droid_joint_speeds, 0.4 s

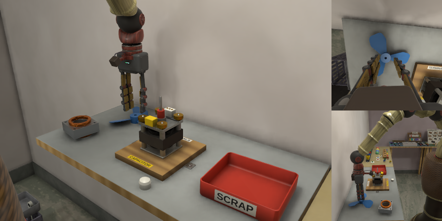R joints -33 48 26 62 0 44 11, 633 391 62, 0 0 -100, 37 -93 0, 46. Torso joints 313. Camera 171 -415 422, 54 75 -38, 80 -59 -1

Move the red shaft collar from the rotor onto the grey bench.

[0.16, -0.49, 0.11, 0.42, 0.01, -0.04, -0.09, 0.76, 0.000]
